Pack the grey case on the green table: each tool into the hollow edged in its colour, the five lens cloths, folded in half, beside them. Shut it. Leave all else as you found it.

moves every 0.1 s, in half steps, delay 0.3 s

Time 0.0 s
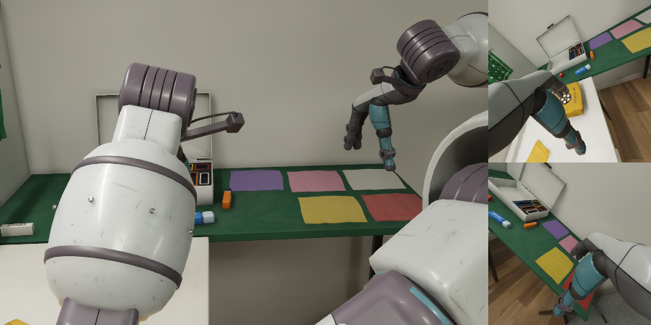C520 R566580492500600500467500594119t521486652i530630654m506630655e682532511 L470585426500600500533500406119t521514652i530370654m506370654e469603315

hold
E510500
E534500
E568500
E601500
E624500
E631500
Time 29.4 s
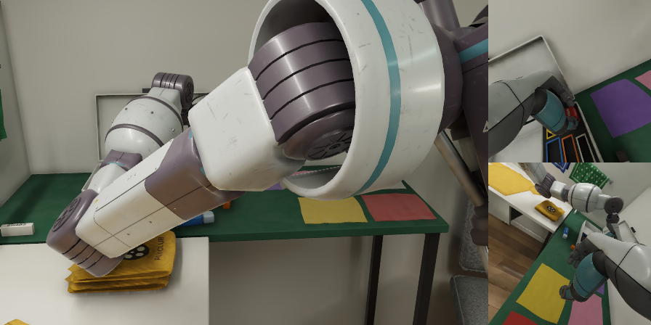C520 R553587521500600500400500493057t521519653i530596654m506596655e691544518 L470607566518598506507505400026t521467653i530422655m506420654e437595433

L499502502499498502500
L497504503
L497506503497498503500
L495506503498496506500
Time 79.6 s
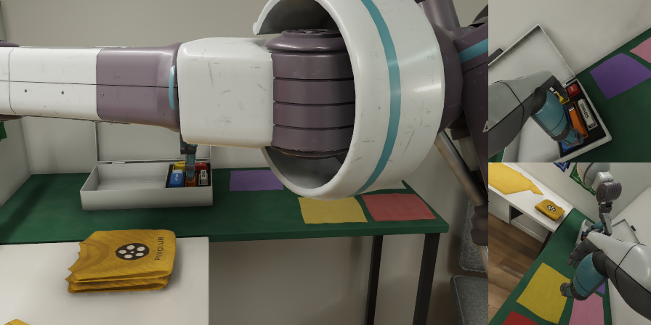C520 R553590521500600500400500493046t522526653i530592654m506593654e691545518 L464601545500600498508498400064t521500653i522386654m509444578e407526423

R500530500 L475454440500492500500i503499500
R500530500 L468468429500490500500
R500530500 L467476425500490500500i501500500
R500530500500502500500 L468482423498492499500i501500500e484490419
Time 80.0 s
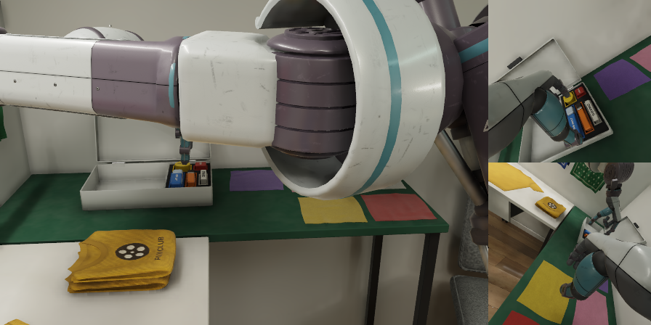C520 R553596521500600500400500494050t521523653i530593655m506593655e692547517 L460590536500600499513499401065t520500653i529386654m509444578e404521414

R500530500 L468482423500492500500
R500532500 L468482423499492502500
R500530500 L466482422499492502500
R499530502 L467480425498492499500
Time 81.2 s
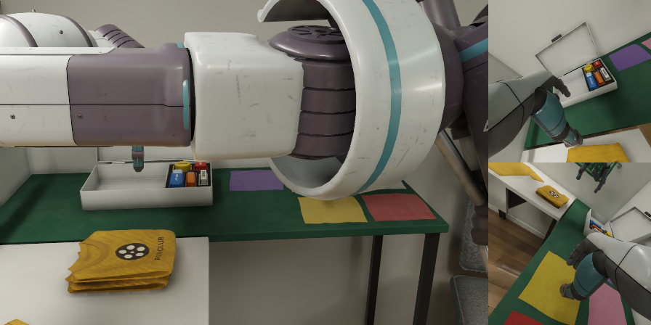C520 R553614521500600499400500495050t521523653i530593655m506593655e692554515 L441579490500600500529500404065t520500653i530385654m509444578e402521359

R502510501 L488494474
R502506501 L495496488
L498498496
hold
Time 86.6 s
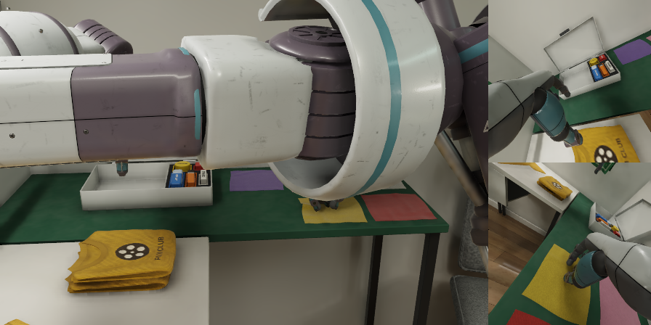C520 R553622521502600500400502497006t522551654i530592654m506561655e691557515 L437577481500600500532500405065t520500653i530385654m509444578e404522347

Rt500509496i500494499m500496498
Rt500507497
hold
hold
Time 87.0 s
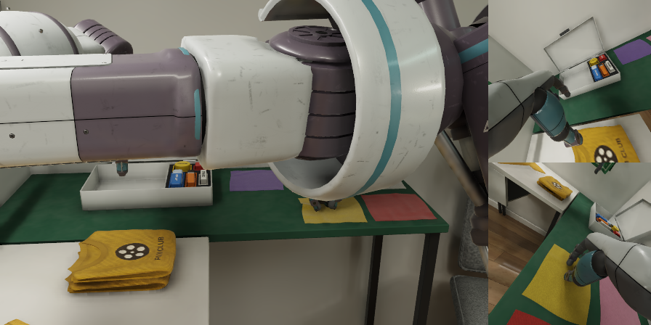C520 R553623521502600500400502497000t523556652i530591654m506560654e691557515 L437577481500600500532500405065t520500653i530385654m509444578e404522347

R503498500502500501500
R503492500502500504500
R502490501i500498500
R502494501499500502500
Rt498496502i500501501m500501500
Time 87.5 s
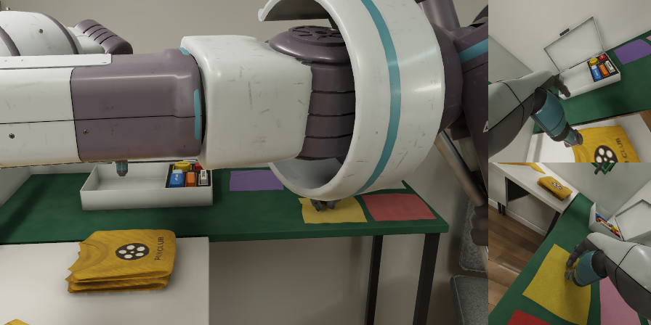C520 R553622521500600500400500497000t523558651i530586654m506560654e692556514 L437577481500600500532500405065t520500653i530385654m509444578e404523347

Rt498497502i500498501m500503500
Rt498488502i500485501m500508501
Rt499489500i500489500m500512500
Rt499483500i500496499m500515500
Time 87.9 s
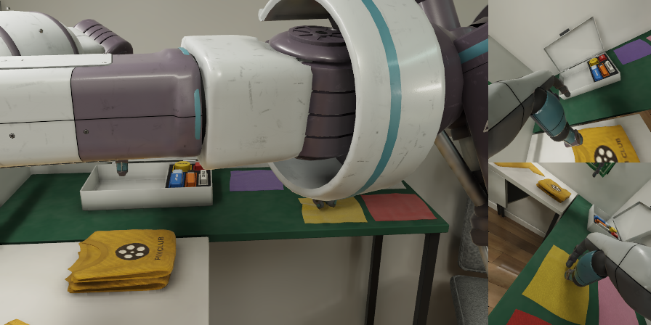C520 R553621521500600500400500497000t523556653i530586654m506561654e692556514 L437577481500600500532500405065t520500653i530385654m509444578e404522347

Rt500485500i500506500m500512500
Rt500486500i500510500m500513500
Rt500488500i500511500m500513500
Rt500488500i500511500m500513500
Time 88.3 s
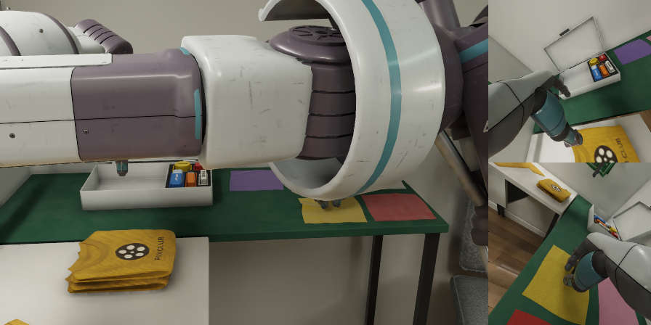C520 R553621521500600500400500497021t521537653i530580655m506578654e692556514 L437577481500600500532500405065t520500653i530385654m509444578e404522347

Rt500490500i500509500m500510500
hold
hold
Ri500501500
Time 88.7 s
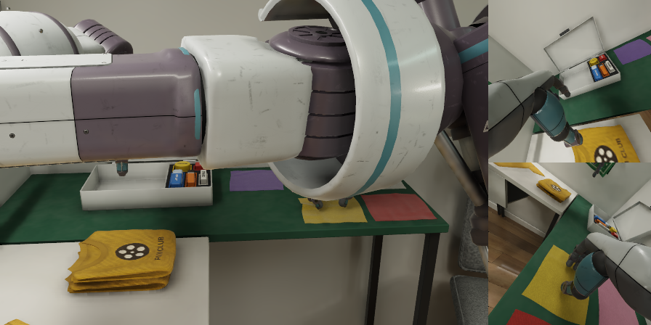C520 R553621521500600500400500497047t521525653i530592655m506592654e692556514 L437577481500600500532500405065t520500653i530385654m509444578e404522347

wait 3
R500506500
R500510500
R500512500
R500510500
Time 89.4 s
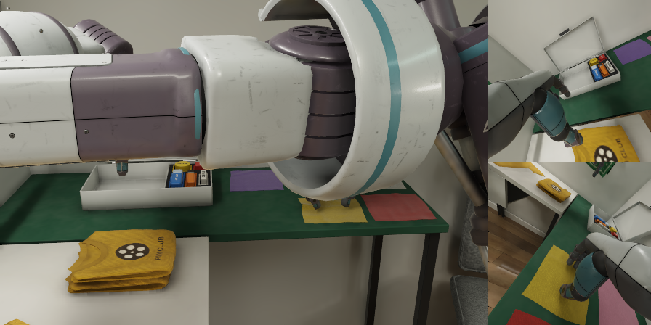C520 R553621521500600500400500497052t521522653i530594655m506594654e692556514 L437577481500600500532500405065t520500653i530385654m509444578e404522347

hold
hold
hold
Rt500504500i500497500m500497500
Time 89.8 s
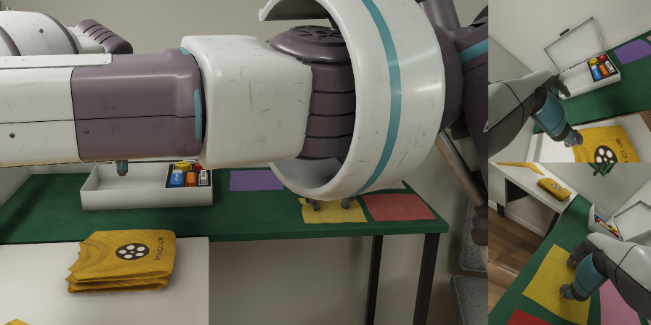C520 R553623521500600500400500497052t521522653i530594655m506594654e692556514 L437576481500600500532500405065t520500653i530385654m509444578e404522347

Rt500507500i500493500m500493500
Rt500511500i500490500m500490500
Rt500502500i500499500m500501500
Rt501511498i500493498m500498499
Rt502522495i500487497m500495498
Rt503528493i500482496m500490498
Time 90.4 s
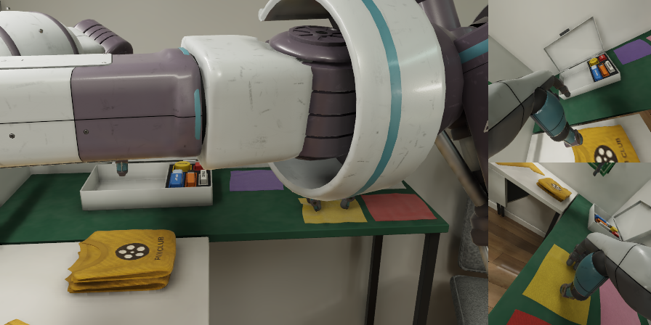C520 R553623521500600500400500497042t521525654i530589655m506586654e692556514 L437577481500600500532500405065t520500653i530385654m509444578e404522347

hold
Rt501512497i500491498m500494499
Rm501495500
Rt499500501i500498500
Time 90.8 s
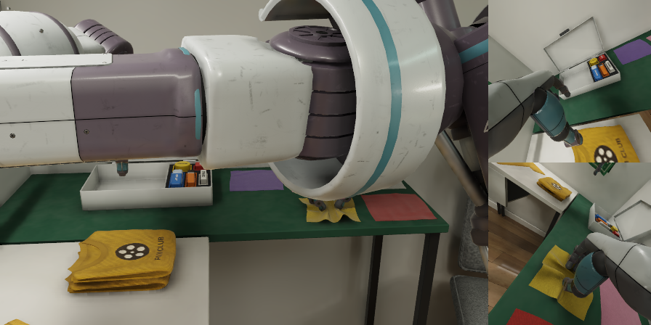C520 R553623521500600500400500497010t523547648i530575652m506581652e692557514 L437577481500600500532500405065t520500653i530385654m509444578e404523347

Rt499496503i500501502m500498501
Rt499493503i500502502
Rt499493503i500503502
Rt499496502i500502501m500498501
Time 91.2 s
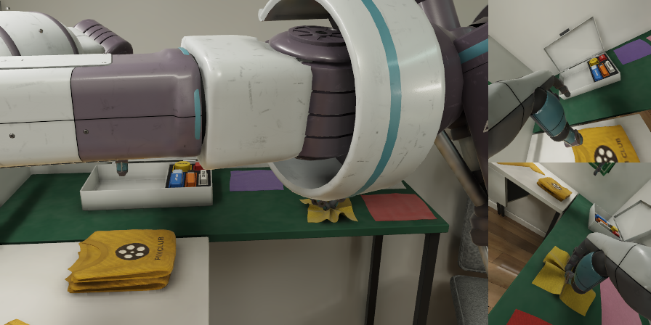C520 R553623521499600500400499497001t523552648i530571651m506576652e692557514 L437577481500600500532500405065t520500653i530385654m509444578e404522347

R500502500t499496502i500503501m500499501
Rt500496501i500503501
Rt499490502i500509502m500507501
Rt499478502i500520502m500516501
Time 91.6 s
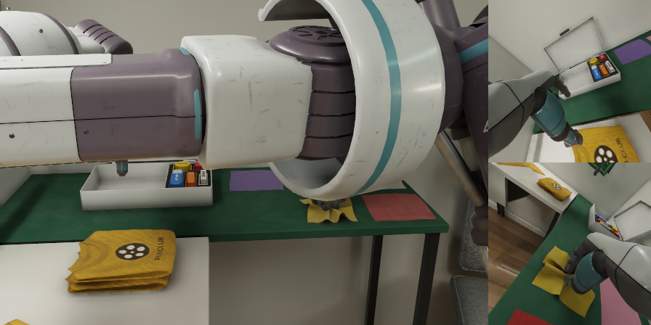C520 R553623521499600500400499497007t522546651i530572653m506576653e692557514 L437577481500600500532500405065t520500653i530385654m509444578e404522347

Rt500473502i500522502m500522501
Rt500473501i500519501m500521500
Rt500479500i500519500m500516500
Rt500484499i500518499m500511499
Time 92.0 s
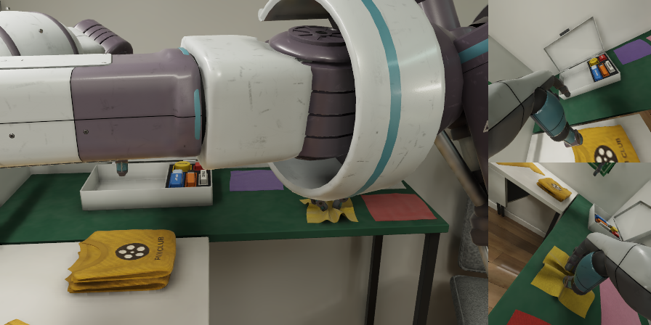C520 R553623521499600500400499497029t521535653i530583654m506585654e692556514 L437577481500600500532500405065t520500653i530385654m509444578e404522347

Ri500516499m500504500
Rt500497499i500511499
Rt500502500i500501500m500502500
Rt500514501i500490501m500499501
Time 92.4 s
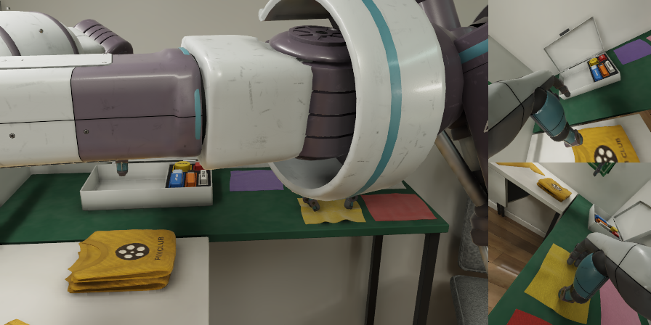C520 R553623521499600500400499497072t522512653i530603654m506604654e692556514 L437577481500600500532500405065t520500653i530385654m509444578e404522347

Rt501524499i500482500m500495500
Rt502530497i500480499m500492500
Ri500486498m500491499
Rt501511498i500492499m500492499
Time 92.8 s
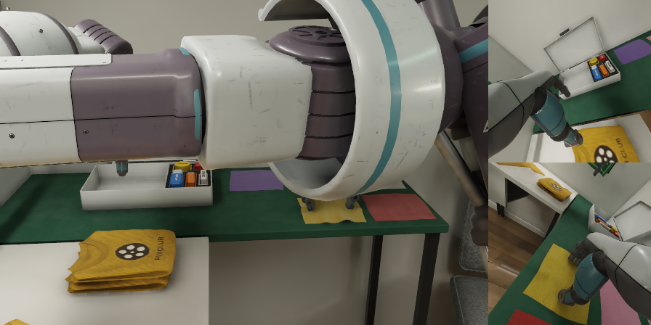C520 R553623521500600500400500497063t521518653i530599654m506603654e692556514 L437576481500600500532500405065t520500653i530385654m509444578e404522347

Rt499500501i500497500m500492500
Rt499495502i500501501
Rt499494502
Rt499497501i500500501m500495501
